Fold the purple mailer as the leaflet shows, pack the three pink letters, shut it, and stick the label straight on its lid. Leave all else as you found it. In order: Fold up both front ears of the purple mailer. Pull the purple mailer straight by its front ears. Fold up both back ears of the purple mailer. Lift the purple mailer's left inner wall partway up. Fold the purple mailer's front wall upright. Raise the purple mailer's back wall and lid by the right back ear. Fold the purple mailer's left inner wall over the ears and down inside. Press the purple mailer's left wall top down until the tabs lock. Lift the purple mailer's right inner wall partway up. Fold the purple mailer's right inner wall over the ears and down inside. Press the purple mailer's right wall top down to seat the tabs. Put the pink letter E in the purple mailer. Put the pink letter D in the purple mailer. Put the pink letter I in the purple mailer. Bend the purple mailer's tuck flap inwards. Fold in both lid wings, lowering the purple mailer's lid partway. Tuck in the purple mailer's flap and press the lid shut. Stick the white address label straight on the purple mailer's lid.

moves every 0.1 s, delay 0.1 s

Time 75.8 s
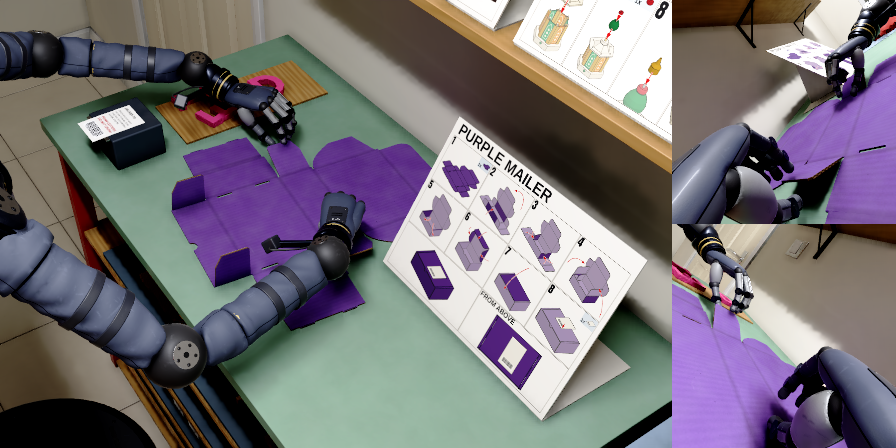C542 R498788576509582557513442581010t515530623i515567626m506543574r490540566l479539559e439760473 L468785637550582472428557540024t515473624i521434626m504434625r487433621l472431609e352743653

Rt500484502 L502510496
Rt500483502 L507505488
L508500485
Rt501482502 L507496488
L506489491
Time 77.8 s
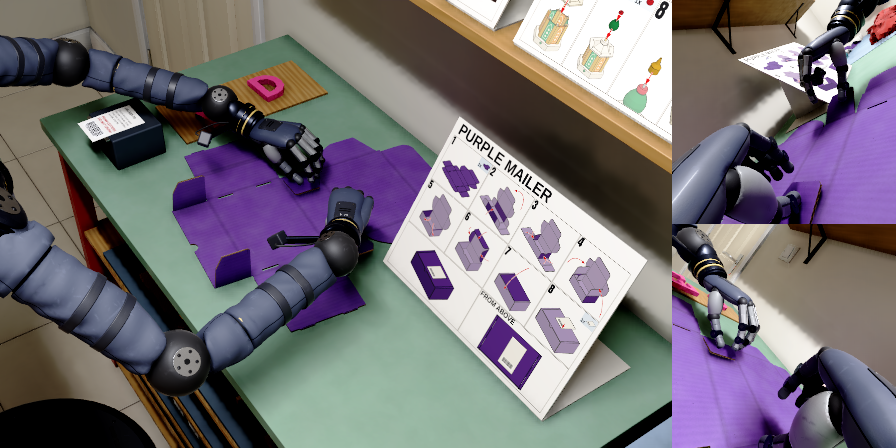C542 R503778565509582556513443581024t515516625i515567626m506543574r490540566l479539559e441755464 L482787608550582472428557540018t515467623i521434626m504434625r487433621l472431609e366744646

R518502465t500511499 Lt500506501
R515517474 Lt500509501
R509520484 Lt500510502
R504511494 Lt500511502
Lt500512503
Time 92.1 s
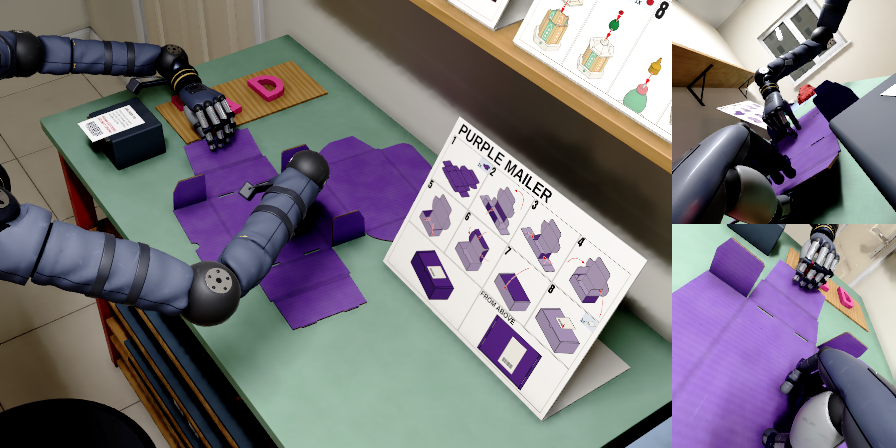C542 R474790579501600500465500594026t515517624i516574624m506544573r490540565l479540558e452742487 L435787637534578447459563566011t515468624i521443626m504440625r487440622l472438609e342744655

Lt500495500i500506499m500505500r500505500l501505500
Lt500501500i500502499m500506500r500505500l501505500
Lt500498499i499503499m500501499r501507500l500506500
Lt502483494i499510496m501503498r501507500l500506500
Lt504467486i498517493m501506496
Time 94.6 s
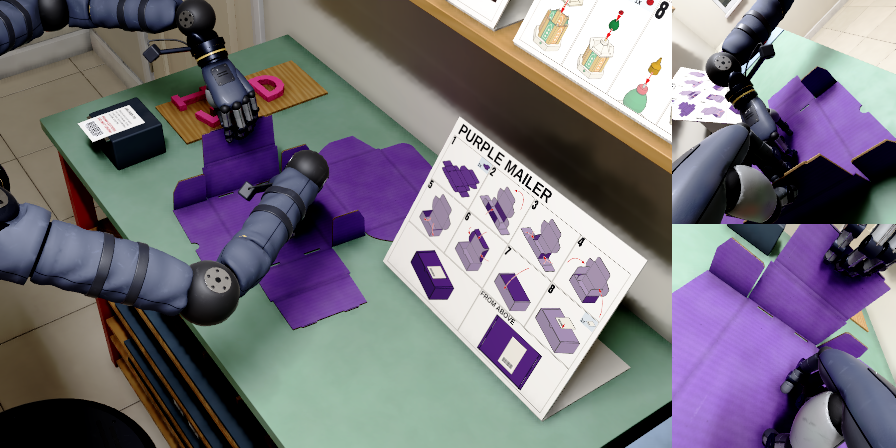C542 R474790579501600501466500594027t515517624i515575624m506544573r490540565l479540558e452742487 L450760606507600503450501587000t515461623i521450625m504448624r487447622l472446611e366718656

Lt507463479l501507497
hold
hold
hold
hold
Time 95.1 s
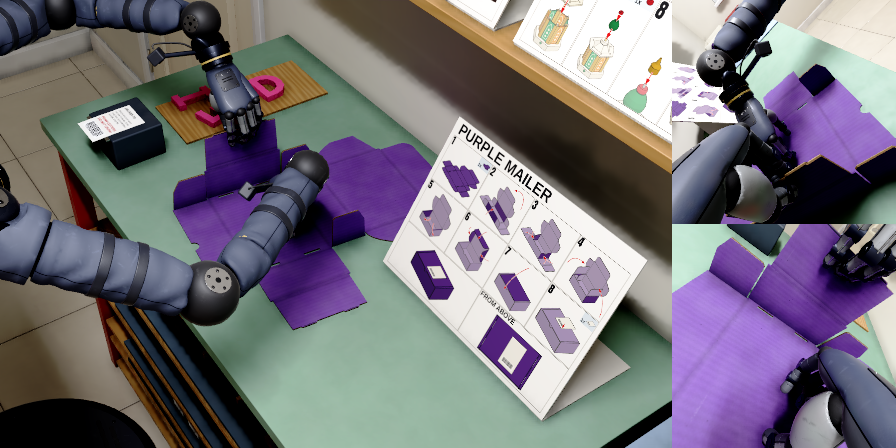C542 R474790579501600501465500594027t515517624i516575624m506544573r490540565l479540558e452742487 L450760606506600504450500587000t515461623i521450625m504448624r487448622l472447610e366718656

hold
L498504511493498497500t504473488i498513494m500504498r501507496l501504499
L493504520486498494500t501492497i499504498m500501499r500502499l500501500
L491505525483498492500t500501500i501499500m500499500r500499500l500499500
L491506526482498492500t501502500i501498500m500498500r500498500l500498500
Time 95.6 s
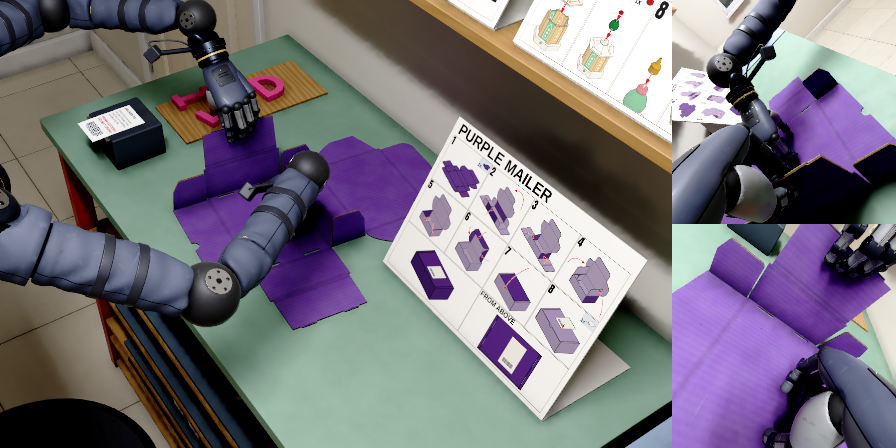C542 R474790579501600501465500594027t515517624i515575625m506544573r490540565l479540558e452742487 L448760609511599494450510586000t514462624i520449625m504448625r487447622l472446610e360721658

L491506524482499493500t501502500i501496500m500496500r500497500l499495500
L492505524483499493500t501503500i500494500m500495500r500495500l500496500
L490502527483499492500t501510500i500487500m500489500r501492499l500486499
L487500531483500492500t500509500i500488500r501491499l500490499e477511500
L485497531485500493500r500492500l501495499e479506501
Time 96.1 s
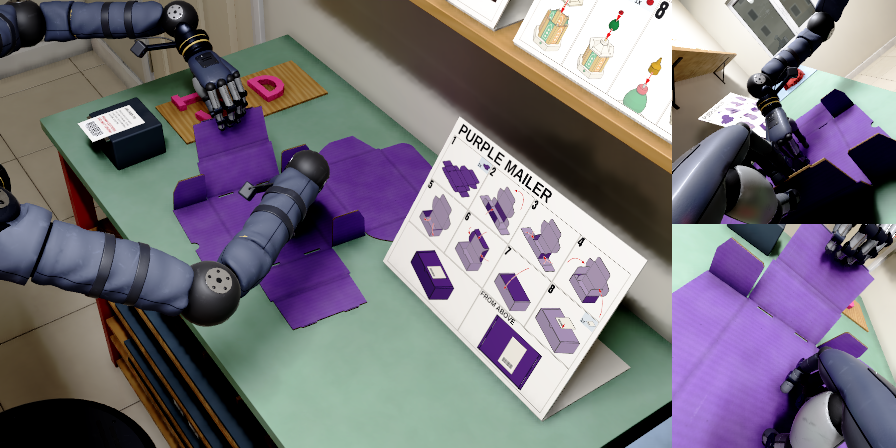C542 R474790579501600501465500594027t515517624i516575624m506544573r490540565l479540558e452742487 L443761621526590464453544576012t515469624i521442625m504441624r487441622l473438610e344731660

L483495525489499495500t500501501m500497501l500498499
L478495499498497501500t500499501r500498500
L475496472508495507500t500498500
L475498459514495509500
L478500458516496507500
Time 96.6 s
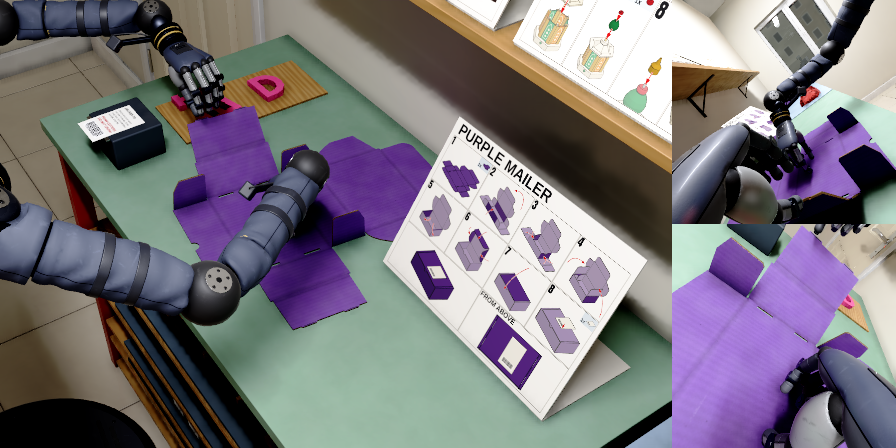C542 R474790579501600501465500594027t515517624i516575624m506544573r490540565l479540558e452742487 L429758622529587459450550571024t515473624i522434625m504434625r488433621l473431609e327726663

L485505464516498504500
L492509470515500501500
L497513474515501500500e508494502
L500515476516502498500
L502516476516503497500
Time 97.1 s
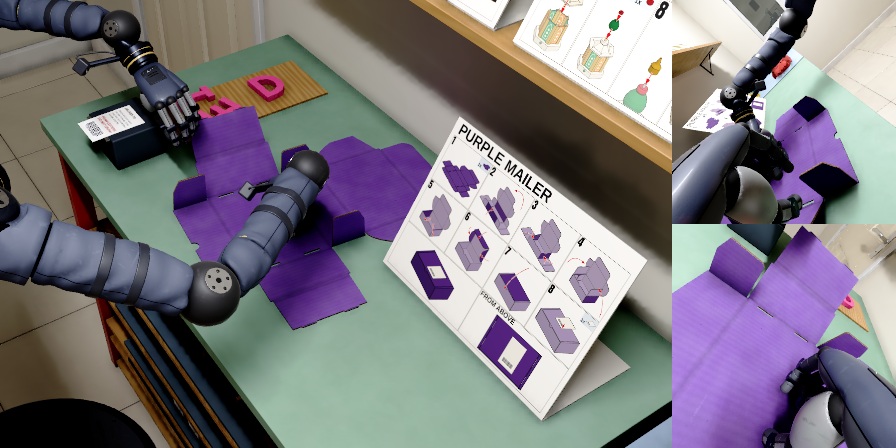C542 R474790579501600501465500594027t515517624i516575624m506544573r490540565l479540558e452742487 L422761606526595485447527580024t515473624i522434625m504434625r488433621l473431609e326721664

L502518476517503497500
L502518477518503496500
L503517479516503496500
L503510487510502498500
hold
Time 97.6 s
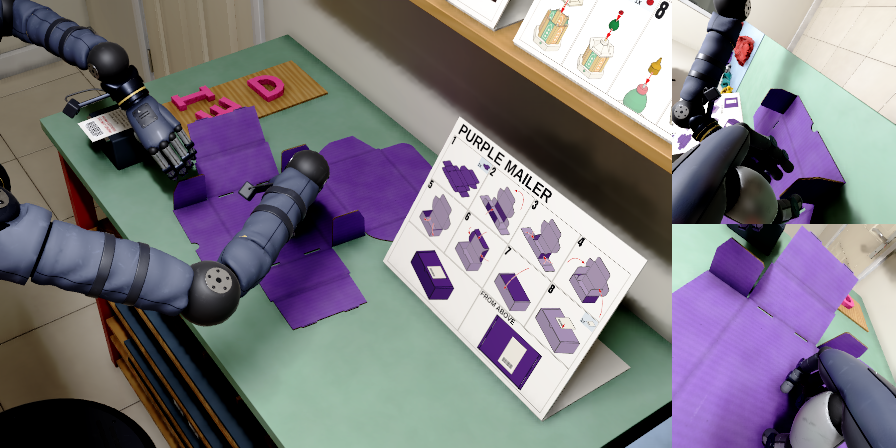C542 R474790579501600501465500594027t515517624i516575624m506544573r490540565l479540558e452742487 L422770594533593514452503588024t515473624i522434625m504434625r488433621l473431609e338726663

hold
hold
R501520497 L505508503t500496500i499503500m500504500r500504500l500504500
R501524497 L507514503i499504500m500505500r500505500l500505500
R501527497 L508517504t500496500m500505500r500505500
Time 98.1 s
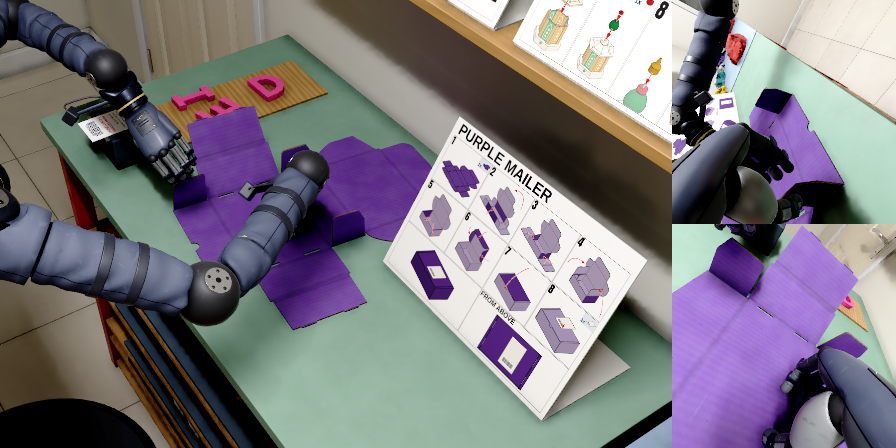C542 R474790579501600501465500594027t515517624i516575624m506544573r490540565l479540558e452742487 L422771593534593517453501588022t515472624i521434625m504434625r488434621l473432609e340727662

R501530497 L509517504t500496500i500504500m500505500r500505500l500504500
R501531496 L510517504i500504500m500505500r500505500l500504500
L509516504t500496500i500504500m500506500r500505500l500504500
L507511504t500496500i500504500m500506500r500505500l500504500
Lt500496500i500504500m500506500r500505500l500504500
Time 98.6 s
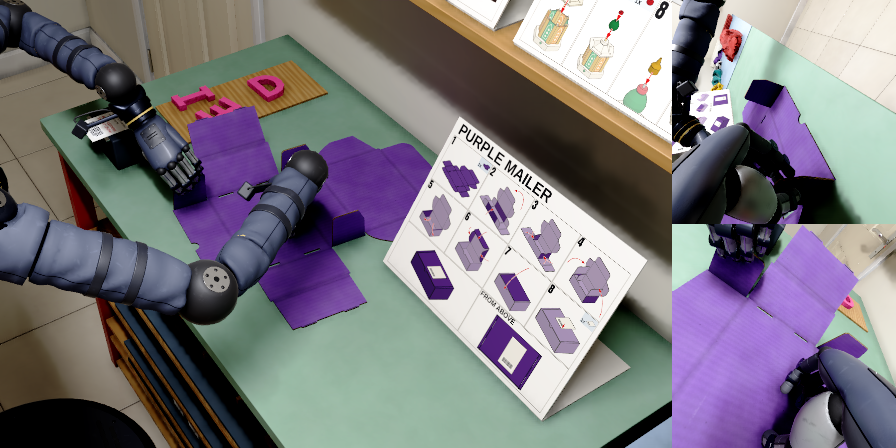C542 R474790580502600501466500594028t515515623i516574624m506544573r490540565l479540558e451742488 L425779594534593517453501588009t515466624i521441625m504443626r488442622l473439609e341730661

Lt500496500i500504500r500505500l500504500
L506501502499500501500t500501500i500504500m500501499l500504500
L512498506497500506500i500505500r500501500l500504500
L518494509495500511500t500491498i500503499m501503499r500502499l500507500
L522493510493500514500t502474490i499510495m501508497r501504498
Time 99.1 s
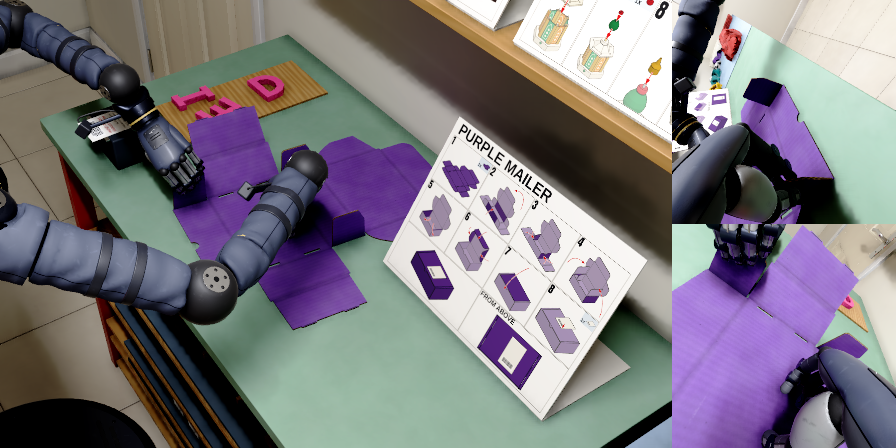C542 R474790580502600501466500594028t515515623i516574624m506544573r490540565l479540558e452743488 L426779595531594515453501588003t516465625i521447625m504448625r487448622l473445609e342730661

L524494511493500514500t504462480i499516491m501512494r501506497
L525496512493499513500t505460477i499518490m501513493r501507497l500501500e524494496
L526498512493499513500m501514492
L527501513493499513500r501508496
L528504513494499513500r502509496
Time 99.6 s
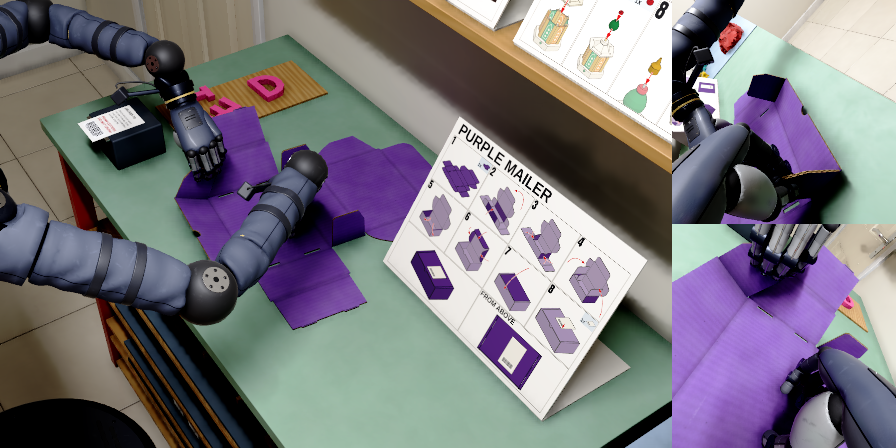C542 R474790580502600501466500594028t515515623i515574624m506544573r490540565l479540558e452743488 L435776599503600501453500588000t517461624i521449624m504448626r487447622l473451609e358727658

L527507513494499513500t504462478
L525509512494499512500
L518508509497499507500
L511506505t503462478m500516491r500505497
hold
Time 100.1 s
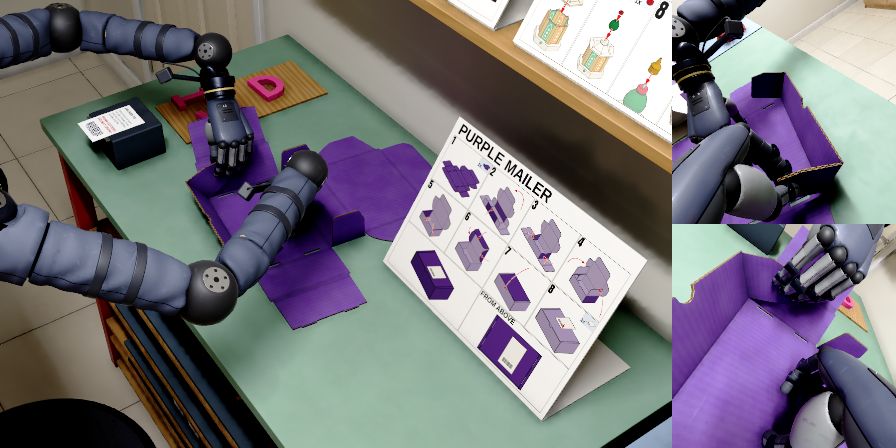C542 R474790580502600501466500594028t515515623i516574624m506544573r490540565l479540558e452743488 L442777603483598492453499588000t517460624i521449624m505448626r488450621l473451609e368729652

hold
L503503501502499496500t501479491i499509496m501508495r501502499
L499501499504499493500t501500500i500500501m501500500r501500500
L495500498504499492500t500501500i500498500m501498500r500498500l500498500
L493498496504500492500t500502500i500498500m501497500r500497500l500497500
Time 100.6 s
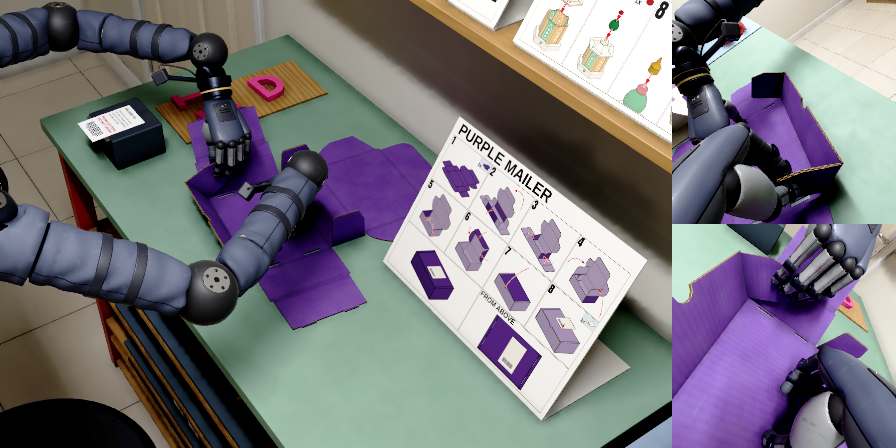C542 R474790580502600501466500594028t515516623i516574624m506544573r490540565l479540558e452743488 L441776602490599495453500588000t517462624i521448625m504447627r488450621l473451609e363728655

L494487496504500493500t500503499i500497499m500496499r500495501l500495500e484489510
L495477496503499494500t499507499i500491500m500490499r500491500l499490500
L496478495501496495500t498509500i500488501m500489499r500491500l500485500
L497486492499493495500m500492500r500490500l500488500
L499494490498490496500r500493501l500492500
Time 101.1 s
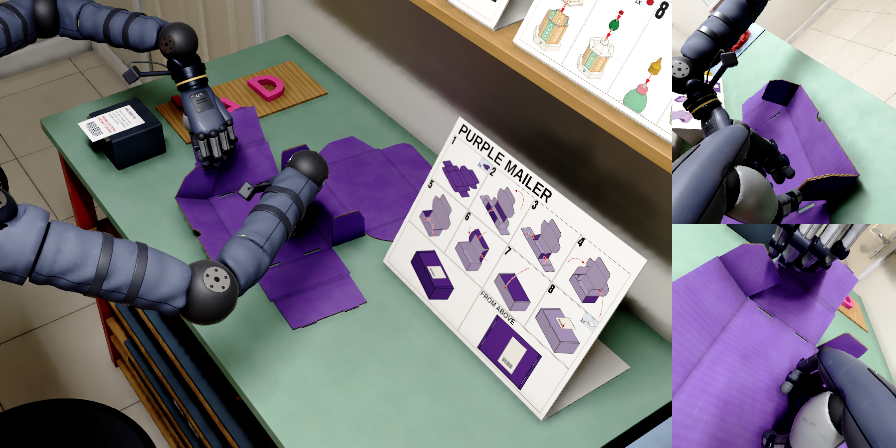C542 R474790580502600501466500594028t515516623i516574624m506544573r490540565l479540558e452743488 L436767599502600500450501587017t517469624i521439625m505437625r488441621l472439609e358723659

L500500489496488497500m499499500
L501504489495486496500
L501505487495485496500r500499500
L500506486495485497500
L501506486494485496500
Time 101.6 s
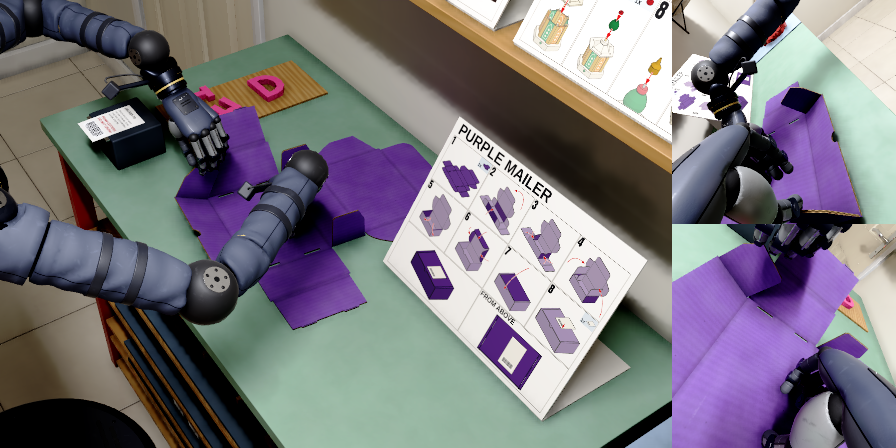C542 R474790580502600501466500594028t515515623i516574624m506544573r490540565l479540558e452742488 L434766592512599496432511572024t516473624i520434625m504433625r488434622l472431609e351724660

L501506487495485496500
L501506487495486496500
L502507486496486496500
L503507486496486496500
L503508486496485496500
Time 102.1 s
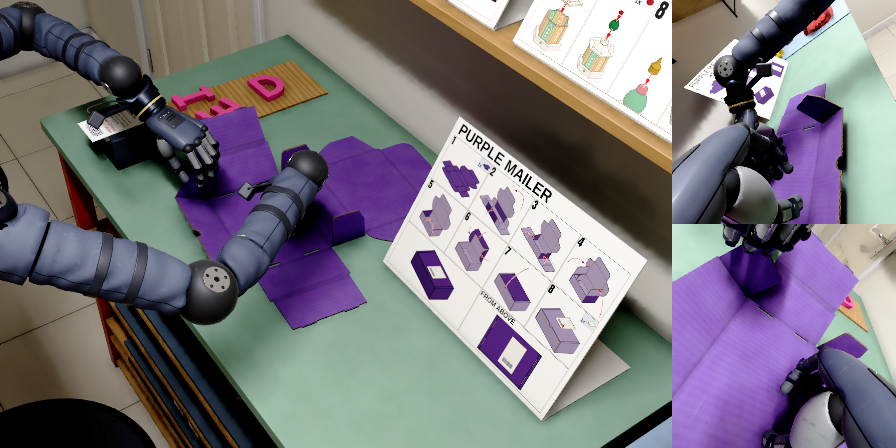C542 R474790580502600501466500594028t515515623i516574624m506544573r490540565l479540558e452742488 L433768582523597491415524547024t516473624i520434625m504433625r488433622l472431609e349735658

L504509485497484495500e506528485
L505510484497483495500
L506510483498483495500
L506511483499484495500
L506512484499485494500
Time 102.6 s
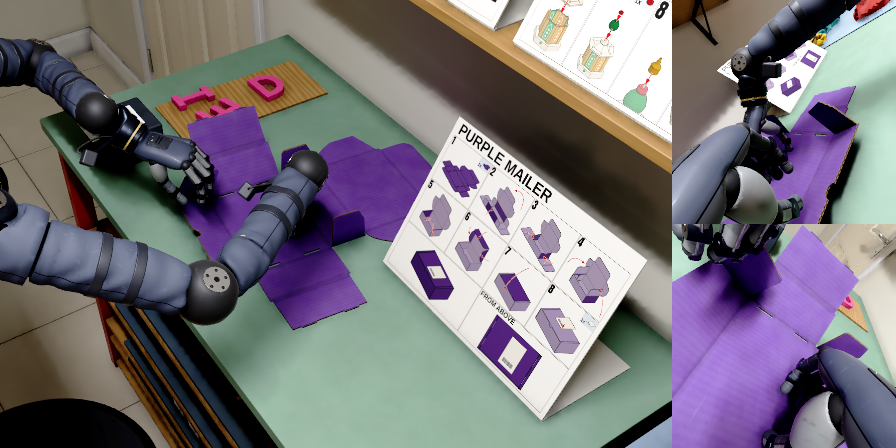C542 R474790580502600501466500594028t515515623i516574624m506544573r490540565l479540558e452743488 L433771573535594495408535518024t516473624i520434625m504433625r488433622l472431609e353753646

L507513485499485495500
L509514487499485495500
L512523489500485494500
L515531491501486494500e500524469
L517526496501489494500e502515478
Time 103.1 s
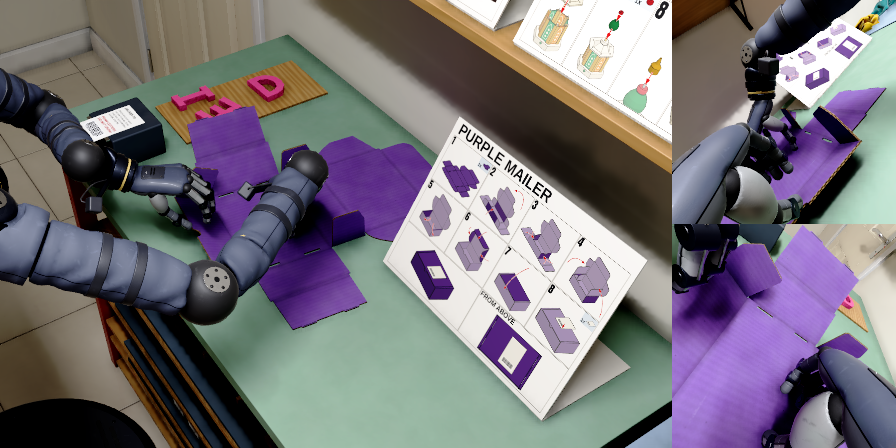C542 R474790580502600501466500594028t515516623i516574624m506544573r490540565l479540558e452743488 L436778565545589504411545493024t516473624i520434625m504433625r488433622l472431609e355766631

L518514501501493495500
L520500505501495497500t500496500
L524491507500496498500t500489499
L529488507500494501500t501482499
L533491506499492505500t502475498
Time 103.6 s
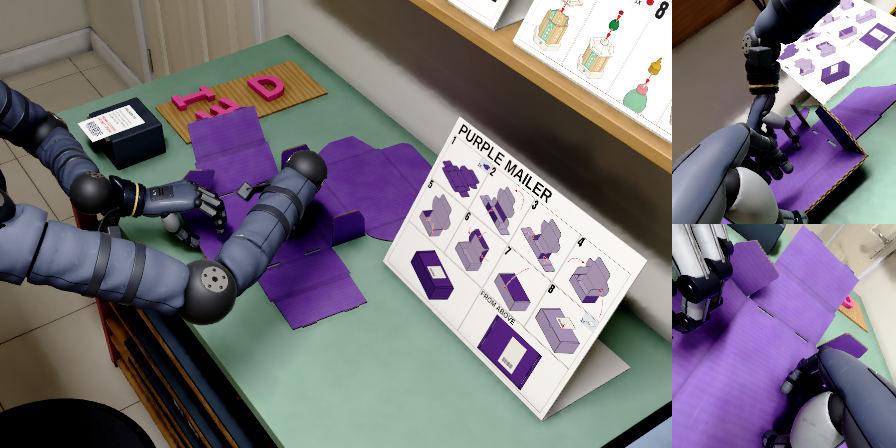C542 R474790580502600501466500594028t514516623i515574624m506544573r490540565l479540558e451743488 L442781564550586510416551482042t513491625i520434625m504433625r488433622l472431609e358771623

L537496505498492509500t505468497
L537502506497492512500t509462496
L532508508496493513500t513458495e523493486
L526514510495494512500t519455494e516494492
L521517510494495512500t523453492
